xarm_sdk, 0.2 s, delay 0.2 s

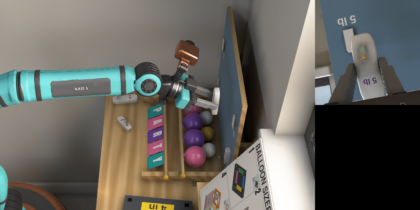R 798 -152 1170, 87 -26 -41, 29 96 0, 36. Camera 298 -1176 2358, 20 65 -73, 96 -29 1
arm.set_servo_cartesian([798.3, -152.5, 1169.6, -180.0, 65.7, 163.3])
arm.set_gripper_position(281)

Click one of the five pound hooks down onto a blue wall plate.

arm.set_servo_cartesian([840.1, -199.2, 1190.4, -179.7, 66.0, 163.4])
arm.set_gripper_position(203)
